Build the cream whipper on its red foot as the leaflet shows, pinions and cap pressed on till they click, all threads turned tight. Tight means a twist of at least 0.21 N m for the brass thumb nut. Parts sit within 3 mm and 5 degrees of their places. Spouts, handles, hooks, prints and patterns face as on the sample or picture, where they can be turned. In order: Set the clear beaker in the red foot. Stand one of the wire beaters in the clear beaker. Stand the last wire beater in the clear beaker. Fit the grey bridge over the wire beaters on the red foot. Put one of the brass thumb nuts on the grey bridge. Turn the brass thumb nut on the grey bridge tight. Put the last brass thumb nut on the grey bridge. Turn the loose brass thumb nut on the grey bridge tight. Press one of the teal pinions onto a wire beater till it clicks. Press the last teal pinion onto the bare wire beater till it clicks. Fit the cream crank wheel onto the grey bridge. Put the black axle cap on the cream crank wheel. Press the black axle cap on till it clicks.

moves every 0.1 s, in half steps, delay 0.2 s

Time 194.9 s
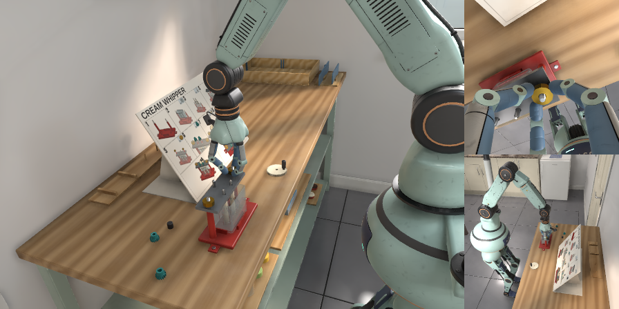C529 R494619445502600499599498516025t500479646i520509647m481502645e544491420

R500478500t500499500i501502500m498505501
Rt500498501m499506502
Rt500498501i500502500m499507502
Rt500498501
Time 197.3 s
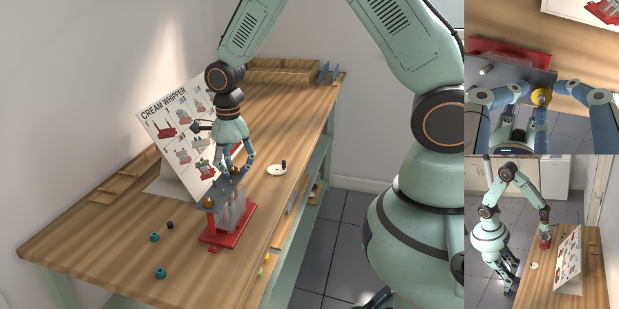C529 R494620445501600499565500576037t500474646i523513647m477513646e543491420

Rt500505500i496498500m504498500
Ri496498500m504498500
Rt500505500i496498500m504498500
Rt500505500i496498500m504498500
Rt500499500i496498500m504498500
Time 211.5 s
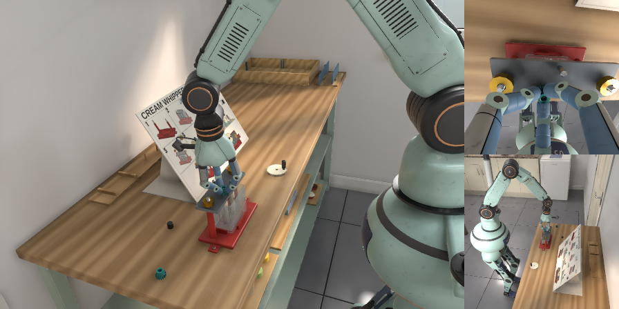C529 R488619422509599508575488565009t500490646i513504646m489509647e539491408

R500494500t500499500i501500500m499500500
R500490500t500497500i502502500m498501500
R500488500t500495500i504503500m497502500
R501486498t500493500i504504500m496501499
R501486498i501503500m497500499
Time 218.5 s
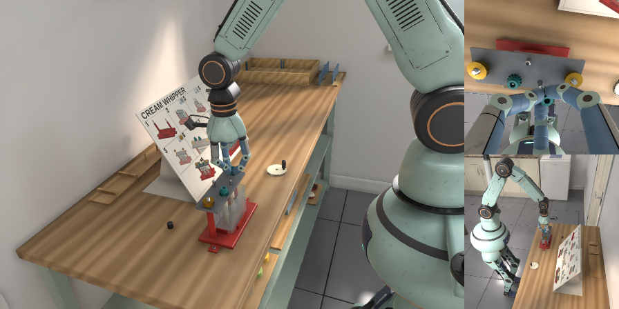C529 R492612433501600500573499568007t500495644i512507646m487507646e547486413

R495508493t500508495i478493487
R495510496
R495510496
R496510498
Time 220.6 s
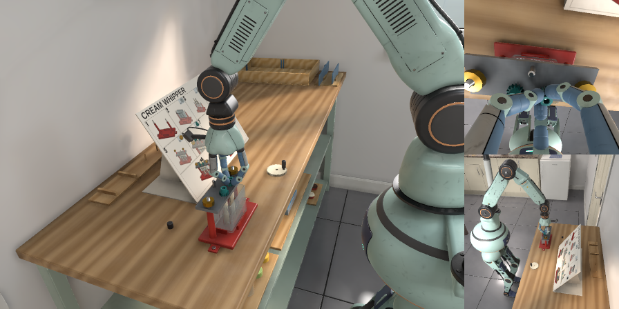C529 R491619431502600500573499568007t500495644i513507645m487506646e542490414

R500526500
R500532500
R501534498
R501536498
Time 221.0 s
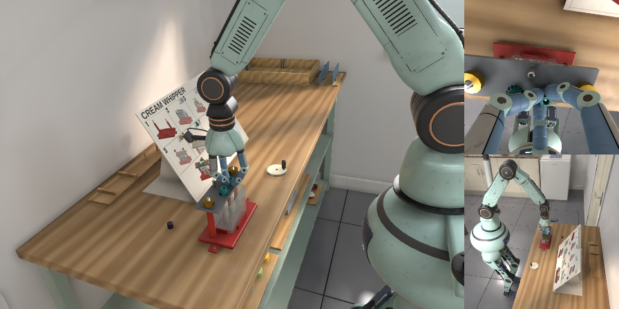C529 R491620431502600501573498568007t500495644i512506644m485505645e541490414

hold
R500532500
R507512504t500513492i482493488m518496489
R509504504i481493487m519495488
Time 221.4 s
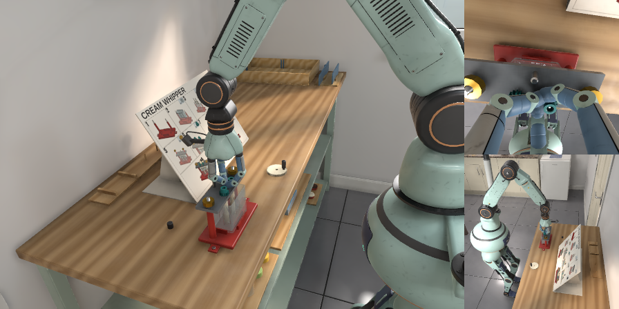C529 R490622431501600501573498568000t500499642i507500641m492498640e540491414

R507496504t500491505i502505505m498508506
R507490504
Ri499505503m500507505
Ri500504501m503506503
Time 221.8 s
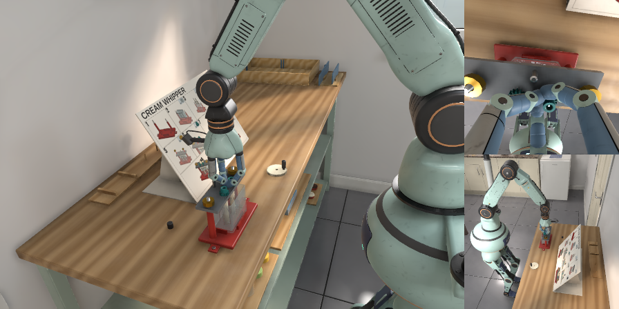C529 R490620431502600500573499568003t500493645i511502645m490497644e542490414

Rm505506502
Rm506505501
Rt500504498i494500498m507504499
Rt500513493i483493491m517498491
R500500500t500521487i474488482m527493481
Rt500522486i472487479m530491478
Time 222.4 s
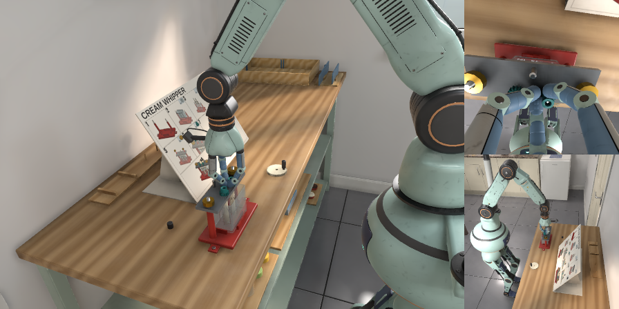C529 R490620431501600500573499568003t500491646i510503646m491497646e542490414

Ri476490481m528492478
Rt500520486
Rt500519486m527492479
R504500502t500516488i481493485m523494483
R504496502t500499501i501504503m501507502
R504494502t500498502i502505504m501507503
R504494502t500498501i501505503m501507502
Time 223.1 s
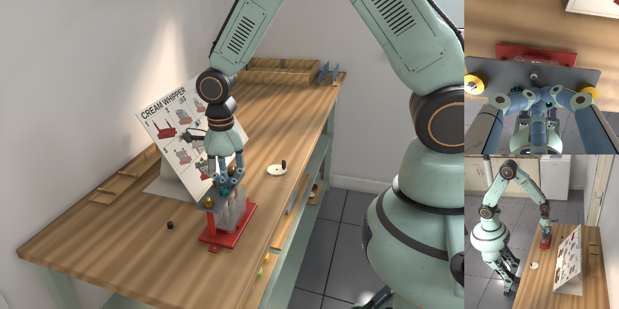C529 R490619431501600500573499568000t500493645i506501643m492498644e542490414

Rt500501500i498503501m503506501
Ri501504500
Ri500503500m504505500
Rt500502500
R504498502t500499499i498501499m503505499
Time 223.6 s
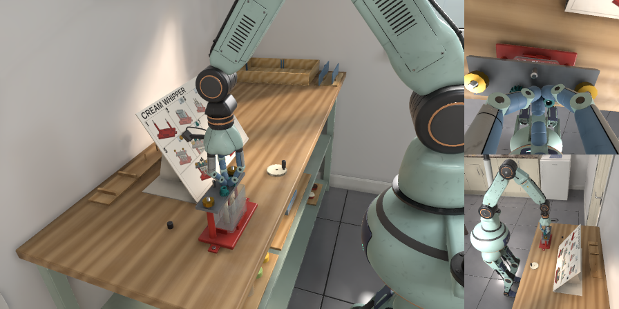C529 R490619431501600500573499568003t500491647i509504647m490500647e542490414

R504496502t500501498i495499498m505504498
hold
Rt500507495i487495493m513499493
Rt500508495i486494492m514498492
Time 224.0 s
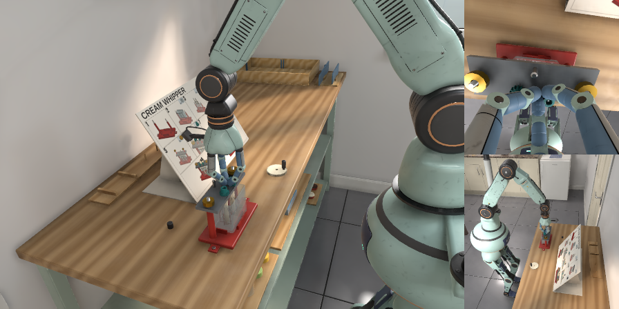C529 R490618431501600500573499568003t500491646i509503646m490500646e543489413

Rt500501500i495500498m506503499
Rm504503499
Rt500497501i499503499m500505500
R504496502t500492500i504506500m495508500
R504490502t500489501i508507501m491510501
R504486502t500491501i508507501
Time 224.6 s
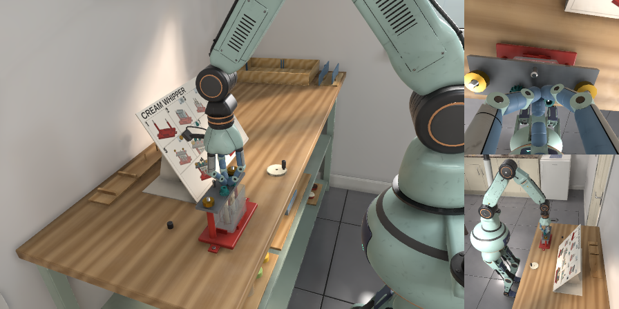C529 R490618431501600500573499568004t500490645i509502646m489501646e543489413

R502484501i506506501m495508501
R500484500t500499500i503502500m499503500
Ri501500500m501500500
hold
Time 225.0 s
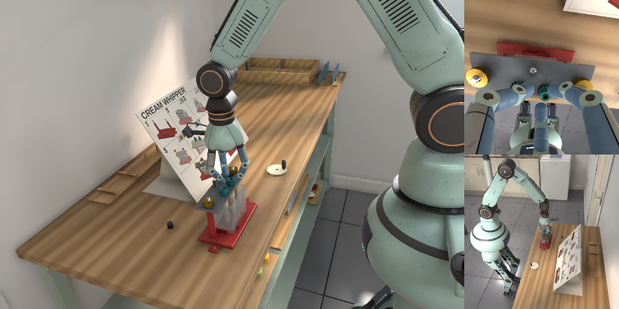C529 R491615431501600500573499568025t500480646i517510647m481511647e545488413

R500500500i499500500
Rt500501500i499500500
Rt500494500i506504500m495503500
R504494502502500505500t500488500i511506500m490505500
R509490509503502512500
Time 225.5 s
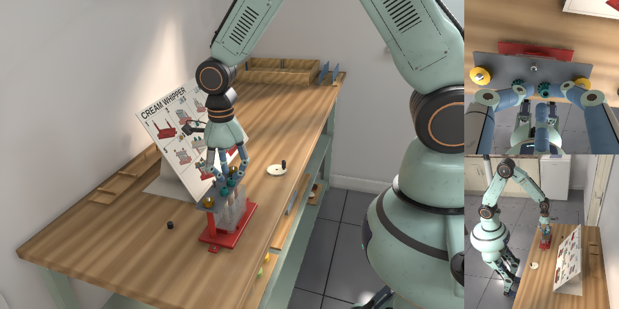C529 R491614431502600500573499568026t500479646i518510647m482511647e545488413

R523486525506502519500t500494500i506503500
R537486543511502523500
R549494559514496522500
R558508573516490517500
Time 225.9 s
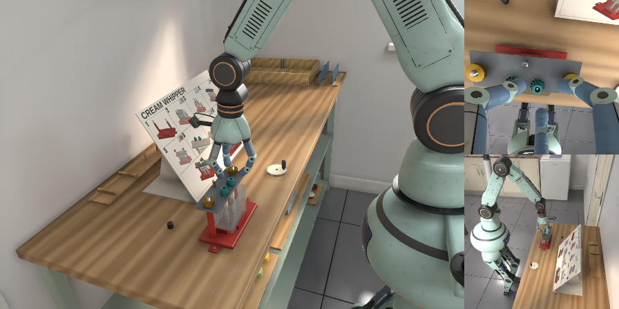C529 R495612436488599505573505568047t500468646i527515647m473515647e553483412

R562518579516486508500
R559526580513486500500
R557530579510486494500
R557534579508486488500
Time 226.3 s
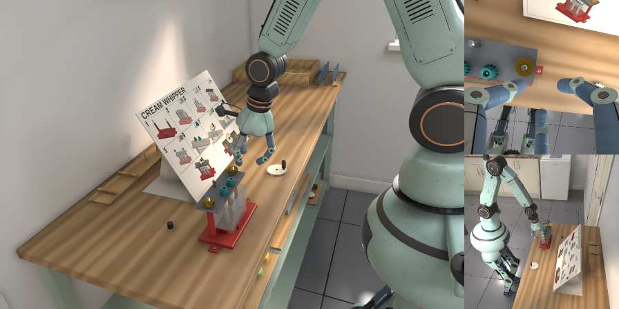C529 R507615453480597514567503575047t500468646i527516647m473515647e559482417

R558536577506486487500
R558538577503486486500
R559540580495484482500
R555538578491486482500
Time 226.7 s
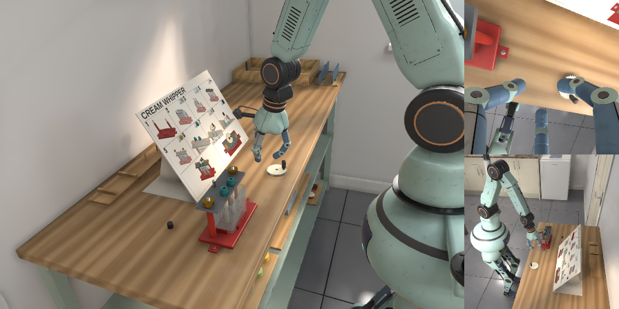C529 R520623469487598515558496581047t500468646i527516647m473515647e557486428

R547532568486492482500
R540526555481498484500
R528518538486502489500
R519512525492504494500
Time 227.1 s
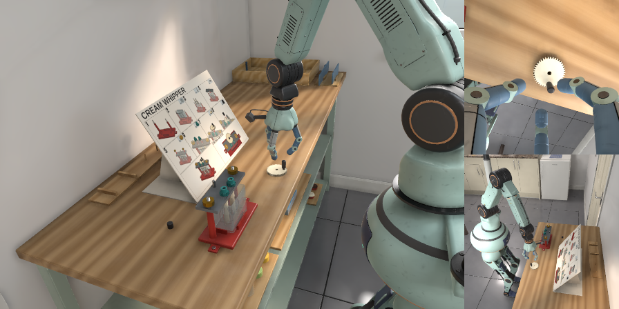C529 R530630484498600503552498586047t500468646i527516647m473515647e556494442

R509506513
hold
R498500499
hold
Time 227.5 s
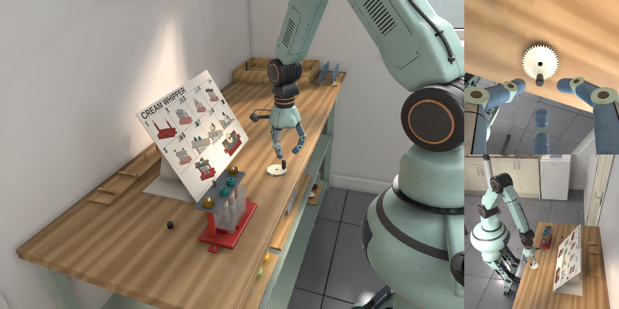C529 R533632487501600499553500585047t500468646i527516647m473515647e556496446

hold
hold
R498510499t500505500i496498500m505497500
R499522497
R499534497500502500500i496498500m505497500
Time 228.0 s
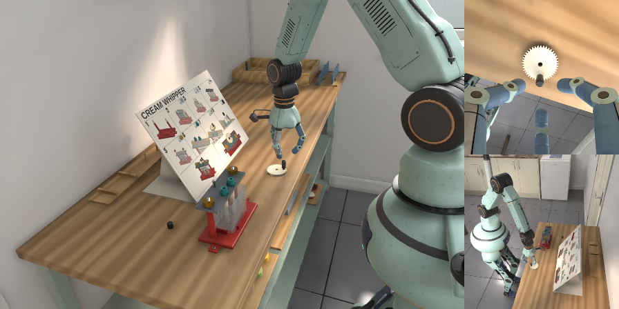C529 R533632487501600500553500585047t500468646i527516647m473515647e556497446

R498538499t500505500i496498500m505497500
R496534498i496498500m505497500
R498524499t500504500i496498500m505497500
R501514498t500504500i496497500m505497500
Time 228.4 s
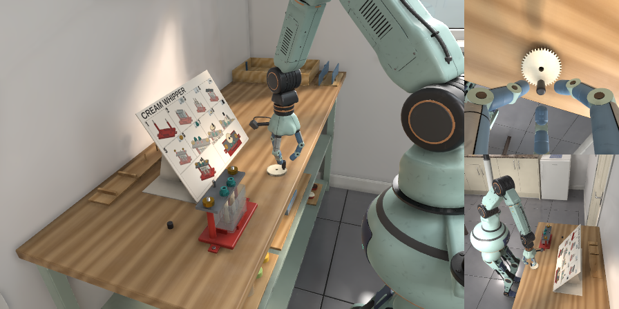C529 R532639487501600499554500584034t500475646i522513647m479512647e553501450

Rt500504500i496497500m505497500
R500500500t500505500i496497500m505497500
Rt500505500i495498500m505497500
Rt500505500i495498500m505497500
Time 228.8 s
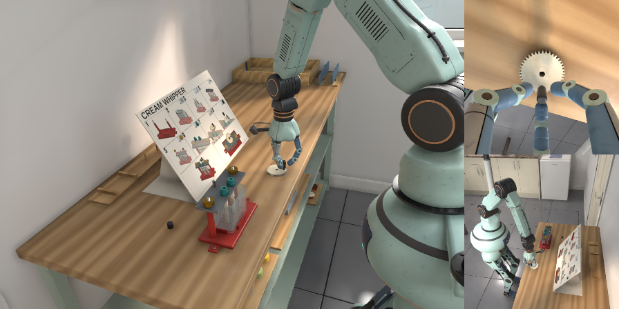C529 R532641486501600500554500584022t500480646i518510647m485508647e552502451

Rt500505500i495498500m506497499
Rt500505500i495497500m506497499
Rt500501500i499499499m502499499
Rt500505497i492495495m509495495
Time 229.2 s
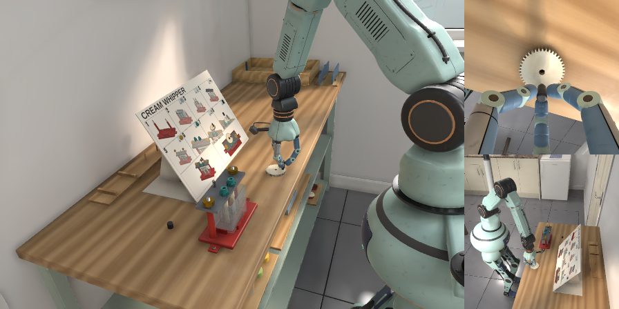C529 R532641486501600500554500584011t500486647i513508647m490506647e552502451

Rt500511493i484491490m516491489
R500498500t500516491i479488486m520488485
R500482500i480489487m519489486
R496464498m519489487
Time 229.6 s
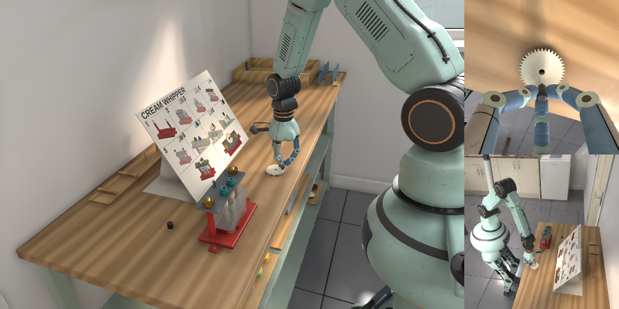C529 R532641486501600500554500584008t500487646i512507646m492505646e552502451

R484450488500492500500
R472442475500484500500
R464442469501476498500
R461450465501470498500
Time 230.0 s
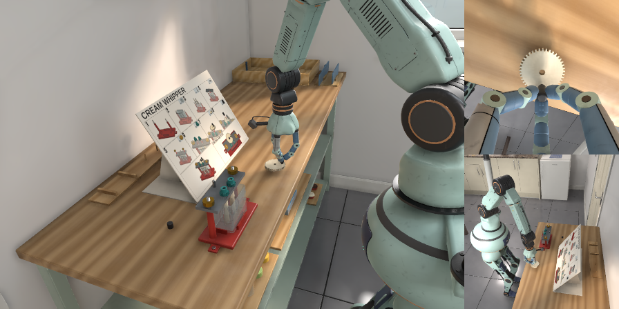C529 R530633485501600500551500586008t500487646i512507646m492504646e554496444

R459456465498466499500
R460456463498466499500
R459458460500466500500
R459460460500466500500
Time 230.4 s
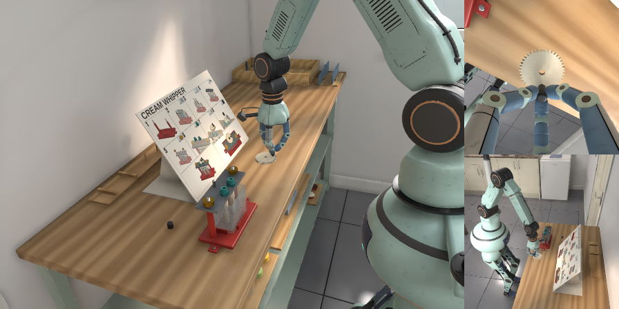C529 R522622477502600500529499596008t500487646i512507646m492504646e554490434

R459460460498464499500
R460462458498464499500
R459466456498466499500i481488487m518490488
R458466453500466500500
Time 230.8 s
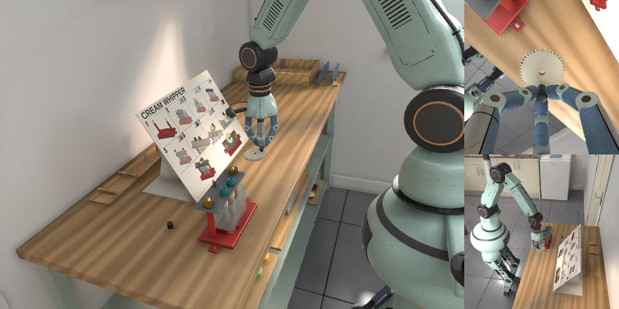C529 R513613468502600501503499600008t500487646i512507646m492504646e555487427

R457470452500466500500
R457472452498466499500
R455478451498464499500
R456484449498466499500
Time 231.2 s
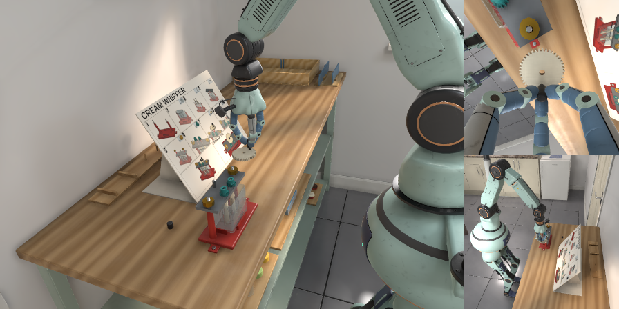C529 R504606458502600501478499597008t500487646i512507646m492504646e554484420

R456492449498466499500
R454500449500466500500
R452508448500470500500
R456514449498476499500
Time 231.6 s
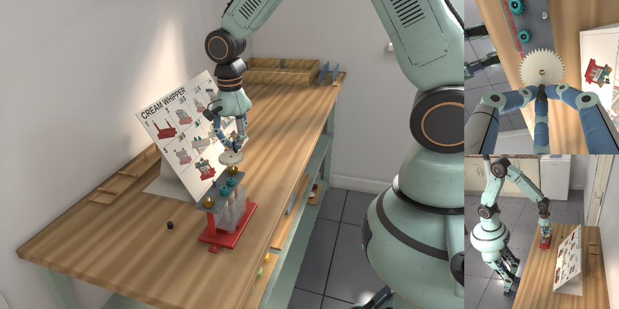C529 R494603447503600501453500588008t500487646i512507646m492504646e551485416

R462516459497486501500
R473514473499494502500
R486508487
hold
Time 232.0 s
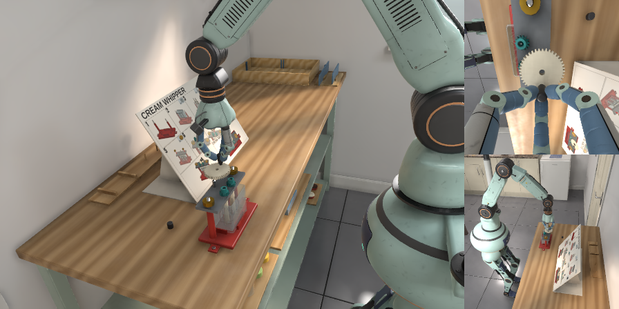C529 R485606438503600501440500580008t500487646i512507646m492504646e545488414

hold
hold
R500502500497500501500
R500506500496498503500
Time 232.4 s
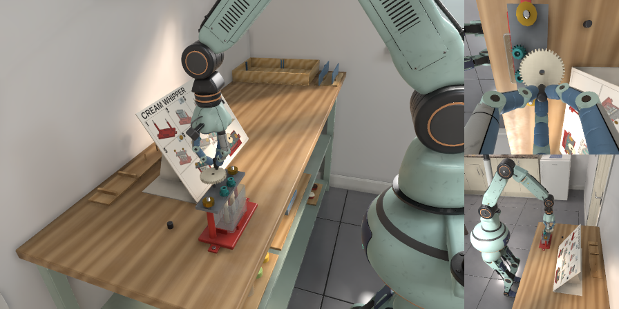C529 R484607437502600502440500580008t500487646i512507646m492504646e545488414

R500510500496498505500
R502512501496498503500
R502512501497498501500
R500510500
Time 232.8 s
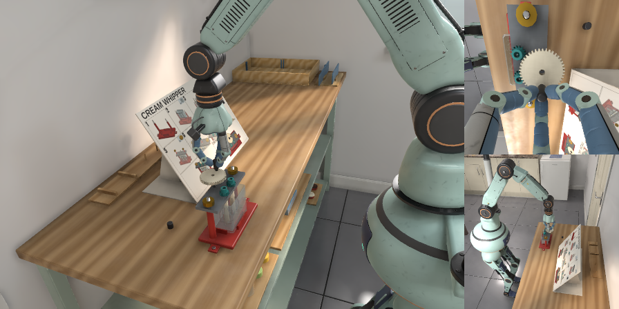C529 R484608437500600499439501579008t500487646i512507646m492504646e545488415

R500510500499500502500
R501512498
R500512500
R500512500
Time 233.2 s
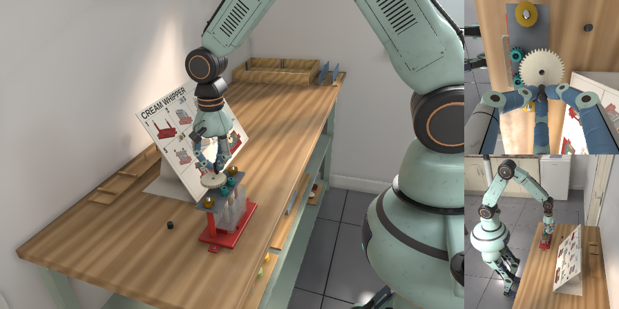C529 R484611437499600498438501579008t500487646i512507646m492504646e544489415

R500512500
R500512500
R500510500m517491489
R500510500
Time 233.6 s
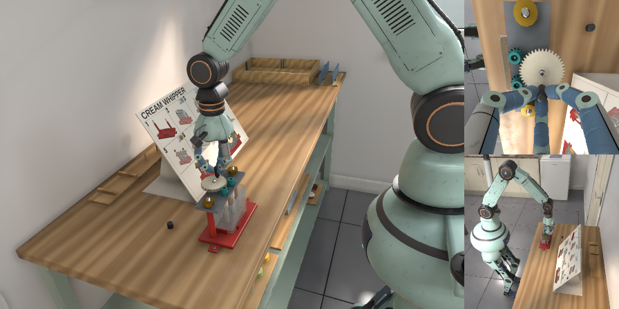C529 R484614436499600498438501579008t500487646i512507646m492504646e542490416

R500508500
hold
hold
R500502500t500508496i490494494m509495495
